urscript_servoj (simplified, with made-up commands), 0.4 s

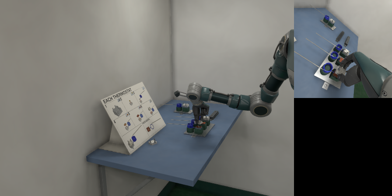R joints 14 27 0 90 -13 -111 96, 451 -440 80, 1 -3 -100, -31 -95 2, 21, tips 15 29 124, 23 65 125, 6 65 125, -10 43 56, -22 41 51. Torso joints 784. Base. Camera 405 1097 642, 20 -94 -27, -98 -20 -5
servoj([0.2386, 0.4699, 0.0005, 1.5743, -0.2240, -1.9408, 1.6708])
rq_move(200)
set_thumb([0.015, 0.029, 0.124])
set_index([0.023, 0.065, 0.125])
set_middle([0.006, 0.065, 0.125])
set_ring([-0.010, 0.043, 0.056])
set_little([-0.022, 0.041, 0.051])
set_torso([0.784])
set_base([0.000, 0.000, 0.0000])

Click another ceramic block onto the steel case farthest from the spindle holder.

servoj([0.2527, 0.4541, -0.0220, 1.5313, -0.2520, -1.9471, 1.6913])
rq_move(239)
set_thumb([0.017, 0.059, 0.112])
set_index([0.022, 0.051, 0.120])
set_middle([0.005, 0.048, 0.118])
set_little([-0.021, 0.041, 0.051])
